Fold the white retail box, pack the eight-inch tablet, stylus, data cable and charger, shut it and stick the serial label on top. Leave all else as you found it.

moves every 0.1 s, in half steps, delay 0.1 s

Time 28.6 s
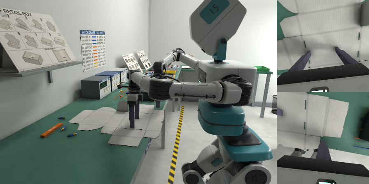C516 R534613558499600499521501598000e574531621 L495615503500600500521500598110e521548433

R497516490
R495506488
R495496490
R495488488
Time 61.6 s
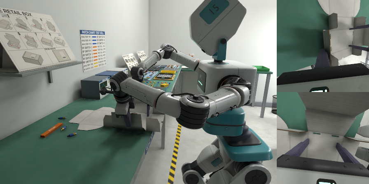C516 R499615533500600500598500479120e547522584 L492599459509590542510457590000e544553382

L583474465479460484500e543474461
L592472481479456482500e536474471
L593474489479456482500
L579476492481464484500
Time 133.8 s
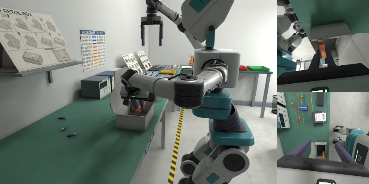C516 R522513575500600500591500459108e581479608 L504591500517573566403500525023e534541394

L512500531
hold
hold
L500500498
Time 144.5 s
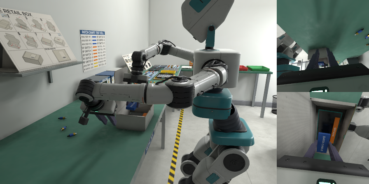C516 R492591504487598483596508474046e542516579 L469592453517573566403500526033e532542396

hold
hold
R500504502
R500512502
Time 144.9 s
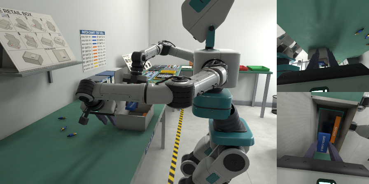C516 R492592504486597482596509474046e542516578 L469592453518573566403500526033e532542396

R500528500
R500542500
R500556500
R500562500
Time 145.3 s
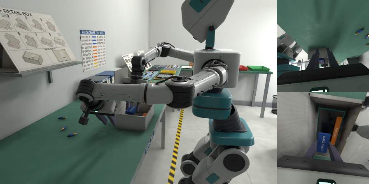C516 R492600504486597482596509474046e541521578 L469592453518573566403500526033e532542396

R500556498
R500544498
R500532500
R500518500
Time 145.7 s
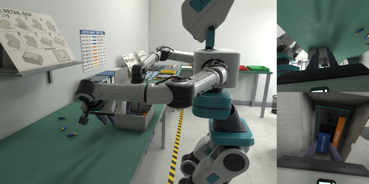C516 R492610504486597482596509474046e540525578 L469592453518573566403500526033e532542396

R500508502
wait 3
R500500500500500500510
R500500500500500500509
hold
hold
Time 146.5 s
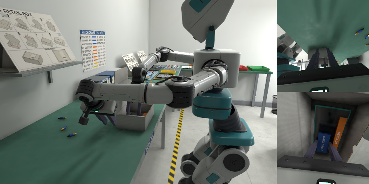C516 R492612504486597482596509474046e539527578 L469592453518573566403500526033e532542396

hold
hold
R500486500
R500462500
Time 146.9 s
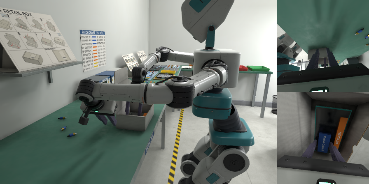C516 R492612504486597482596509474055e539527578 L469592453518573566403500526033e532542396

R500438500
R502426498
R500430500
R500444500
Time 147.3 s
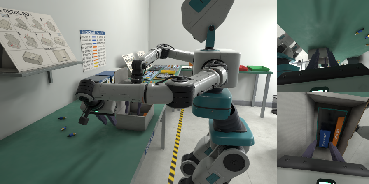C516 R492600504486597482596509474055e541521579 L469592453518573566403500526033e532542396

R500466500
R500486500
hold
hold
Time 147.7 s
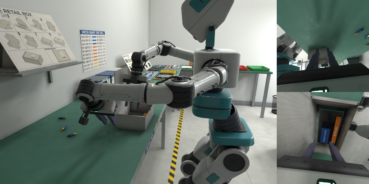C516 R492592504486597482596509474055e542517579 L469592453518573566403500526033e532542396

hold
R510496531502500500515e508486527
R521490564e517476560
R529488587502502498500e526476578
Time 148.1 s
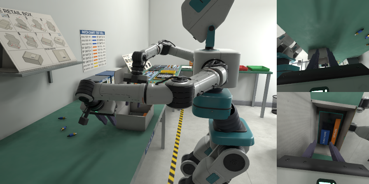C516 R493591508486597483596509474055e542516581 L469592453518573566403500526033e532542396

R535492595504504494500
R536496599506506494500
R536500601507508493500
R536500601507508493500
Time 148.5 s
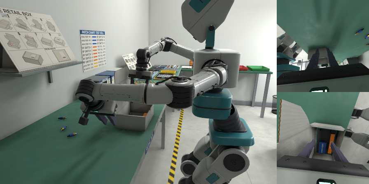C516 R500589529488598486595508471070e548511598 L469592453518573566403500526033e532542396

R536500601509508493500
R536500601509508493500e543490560
R534500601509508493500e546492556
R536502601509508493500e548498554
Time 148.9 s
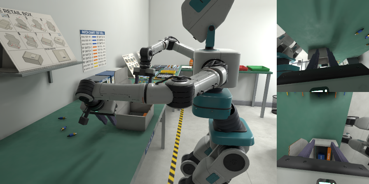C516 R508589554492599492594505465070e560510617 L469592453517573566403500526033e532542396

R536502601509508493500e550500552
R536500601509510493500e552502548
R536500601507508493500e553504544
R534500601507508493500
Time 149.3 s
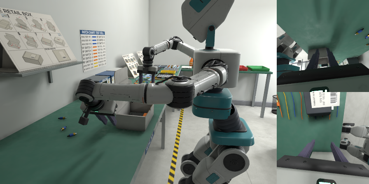C516 R515590573496600498591503460070e569510626 L469592453518573566403500526033e532542396

R536500601509508493500
R536500599509508493500
R534500599509508493500
R534500601509508493500e552508526
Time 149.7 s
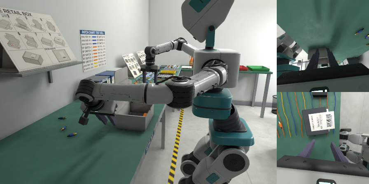C516 R522590595501600502589501455070e581512636 L469592453518573566403500526033e532542396

R534500601509508493500
R534500599509508493500
R536500601509508493500 L500500500
R536500601508508495500
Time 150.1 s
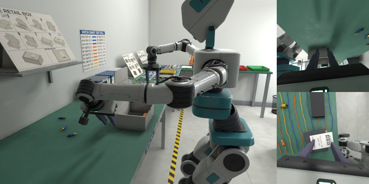C516 R529590618506600508586499449070e593515642 L469592453518573566403500526033e532542396

R536500601508508495500e543512513
R534500601509510493500e535508509
R534500599509508493500e531512509
R536500599509508493500e528510506
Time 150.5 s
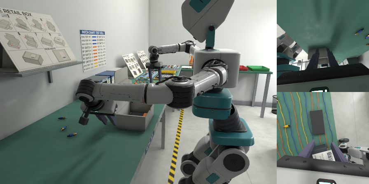C516 R537590643511598513582498443070e604520646 L469592453518573566403500526033e532542396

R536500601509508493500
R534500601509508493500
R534500601508508495500
R534500601508508495500
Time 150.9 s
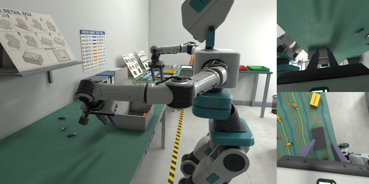C516 R545590665517597517578497438070e608522647 L469592453518573566403500526033e532542396

R534500599511508493500
R534500601511508493500
R534500601508508495500
R534502599508508495500
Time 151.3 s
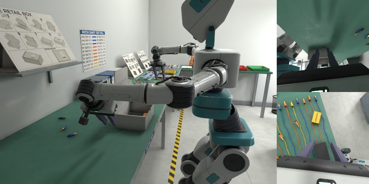C516 R552590687523595521574497433070e608524647 L469592453517573566403500526033e532542396

R532508597510508495500
R529524591510506495500
R526538582510506495500e470526500
R519542566508506497500
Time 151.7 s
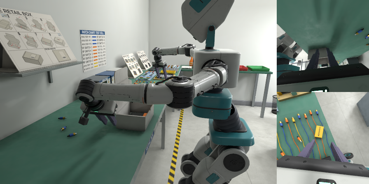C516 R558593705527593525571498429070e604525647 L469592453517573566403500526033e532542396

R512536545506504496500
R504520522506500498500
hold
hold
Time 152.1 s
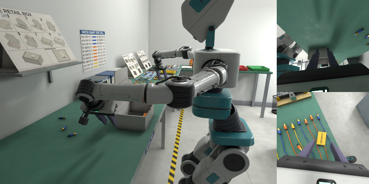C516 R561599713530591528569500427070e599530646 L469592453517573566403500526033e532542396

R498500500
hold
hold
R503518508
R507536517
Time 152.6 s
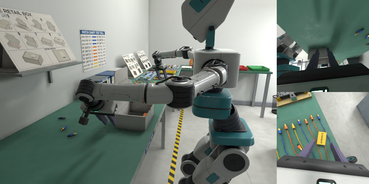C516 R561600713529591528569500428070e599530646 L469592453518573566403500526033e532542396

R509546519
R509544517500498500500
R509538515
R509534511
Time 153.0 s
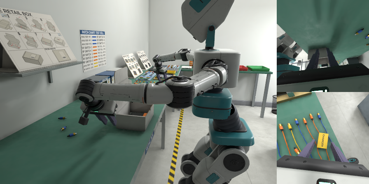C516 R563609717530591528569500428070e596534646 L469592453518573566403500526033e532542396

R507526509
R506518506
hold
R500502500
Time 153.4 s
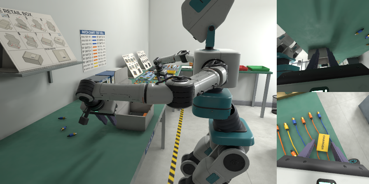C516 R564614719530591528570500428070e595537646 L469592453518573566403500526033e532542396

hold
R502500500
R502500500500500500466
hold
hold
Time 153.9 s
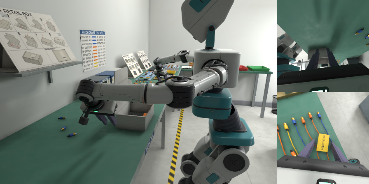C516 R564614719529591528570500428070e595537646 L469592453518573566403500526033e532542396

hold
hold
hold
R498498500
R494484496
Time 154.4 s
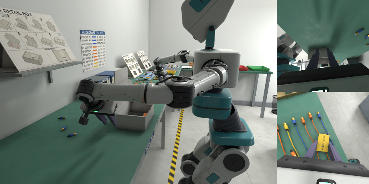C516 R564614719529591529570500428045e595537646 L469592453518573566403500526033e532542396

R489464487500498500500
R484444477498492502500
R483432467494486502500
R482424454492480501500
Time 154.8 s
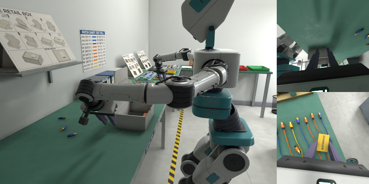C516 R562605715527592529573500431045e598533647 L469592453518573566403500526033e532542396

R480422444490474501500
R477440432490472501500
R472462420490470501500
R467484409490470501500
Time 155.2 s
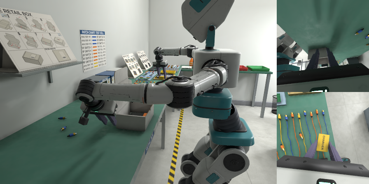C516 R557591702520594528585497447045e609528648 L470592453518573566403500526033e532542396

R464496403490470501500e522496500
R464500399490470501500
R462500397490470501500
R462502397492470501500
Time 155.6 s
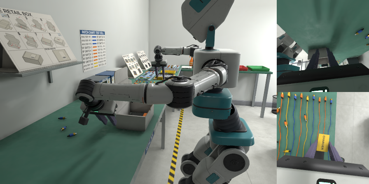C516 R550589681513596526595496468045e614527648 L469592453518573566403500526033e532542396

R464504399494470502500
R464504399494470504500
R462502399492468503500
R462502397494468504500e476482496
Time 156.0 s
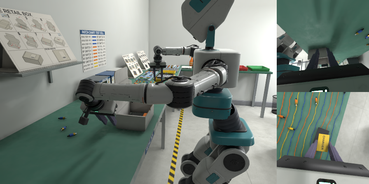C516 R542589659505597525600497491045e614527648 L469592453518573566403500526033e532542396

R462502397494468502500
R462500399494470504500
R462500399494470504500
R464500399496468504500
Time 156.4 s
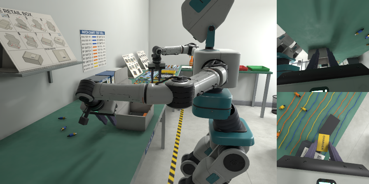C516 R535589636498598522599499514045e608524647 L469592453518573566403500526033e532542396

R464500399498468504500
R464502399500470504500e445474484
R462502401500470504500e441472479
R464498401500468504500e436476473
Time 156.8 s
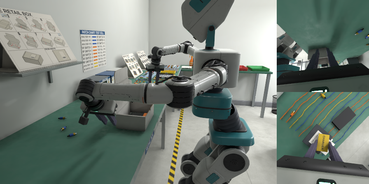C516 R526590611490597520592502540045e593518643 L469592453517573566403500526033e532542396

R464500399500468504500e436480471
R464500399502468506500
R464500401502470506500
R464500401500470506500
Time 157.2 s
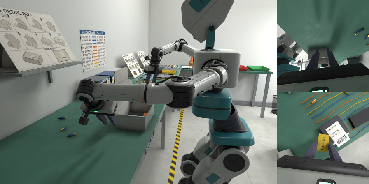C516 R519590589482597518580504561045e578514635 L469592453518573566403500526033e532542396

R462498401500468506500
R464498401504468504500e432484442
R464500399506470506500e433484434
R464500399506470506500e439488433
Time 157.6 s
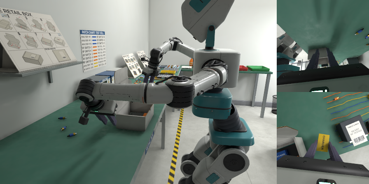C516 R512589570476596516565504576045e567512626 L469592453517573566403500526033e532542396

R464500401506470506500e443494429
R462498401506470506500e448496428
R462500401506470506500e454496426
R464502401506470506500
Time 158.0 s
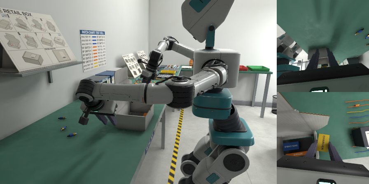C516 R504590548468594514546503589045e554510609 L469592453517573566403500526033e532542396

R465504405506470506500
R472504422506476506500
R480504444504484506500
R488502471502490504500
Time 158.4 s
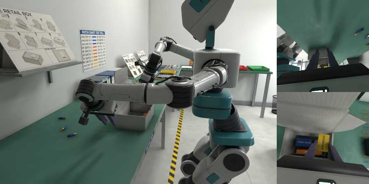C516 R498591528461592511527500596045e546511590 L469592453518573566403500526033e532542396

hold
R500500500
hold
hold
R500504500
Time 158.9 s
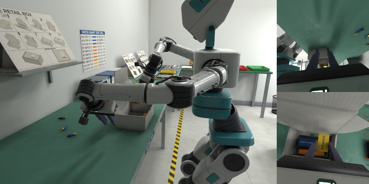C516 R497591527460591510525500597045e545511589 L469592453518573566403500526033e532542396

R500512502
R500528500
R500542500
R500554500
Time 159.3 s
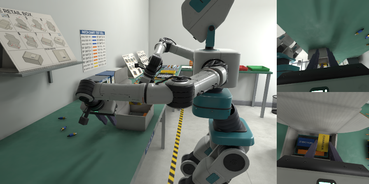C516 R497594527461591511525500597045e545513589 L469592453518573566403500526033e532542396

R500562500
R500558500
R500544500
R500530500
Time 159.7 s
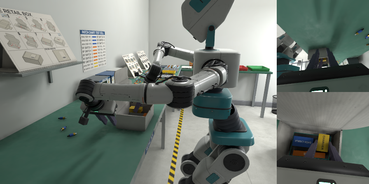C516 R497606527461591511525500597045e543519588 L469592453518573566403500526033e532542396

R500518500
R502508500
hold
hold
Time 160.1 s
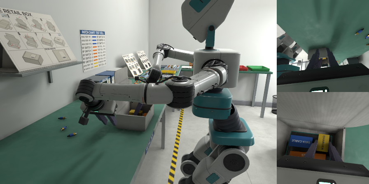C516 R497611527460591511525500597045e542522587 L469592453518573566403500526033e532542396

hold
R498500500500500500510 L500500500500500500507
hold
hold
hold
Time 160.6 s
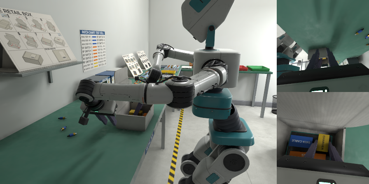C516 R497611527460591510525500597045e542522587 L469592453518573566403500526038e532542396

hold
hold
R502484500 L497492514492500501500
R502458500 L491478537482500505500
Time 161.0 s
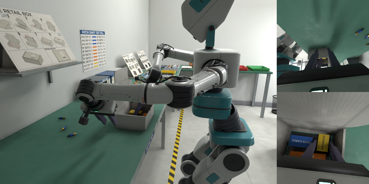C516 R497611527461591511525500597055e542522587 L469592453517573566403500526040e532542396

R500434502 L487466559471500508500
R500422504498502500500 L486458571463500511500e465464537
R501414510496508498500 L490448569459500513500e456452549
R504412522492518495500 L495438560457500513500
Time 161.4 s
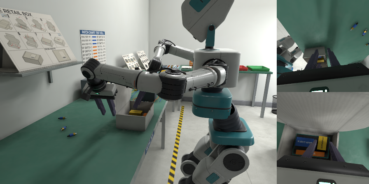C516 R497596527461591510527501596055e544515589 L466584466513588546403500526040e526537401

R505412535488528495500 L502428548455500512500
R507412543484534495500 L507420539453500514500
R508414547483542493500 L510426531457500513500
R508418547483548491500 L508440523467500509500
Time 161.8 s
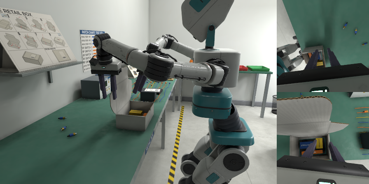C516 R498576535466594509547509588055e549507597 L467568476503599514403500526040e517525415

R507422543483552491500 L505462514479500506500e491464541
R507424541483558489500e527470512 L502484506490500503500e501474518
R507426539481562488500 Le502486506
R505428539481562488500 L500500500
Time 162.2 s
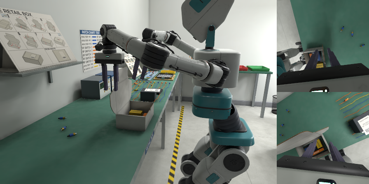C516 R500557546479598506583514554055e557499603 L468561479500600500403500526040e515515424

R497448538485562487500
R485478533487562487500
R470512528489562487500
R456542525491562485500
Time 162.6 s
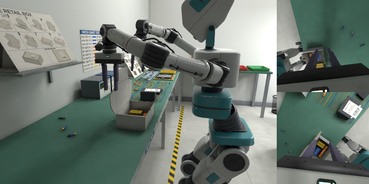C516 R497551553491600503599508508055e556499602 L468561479500600500403500526040e515516424

R452552518493556487500
R461546513495544492500
R475530508498526496500
R490512503500510498500
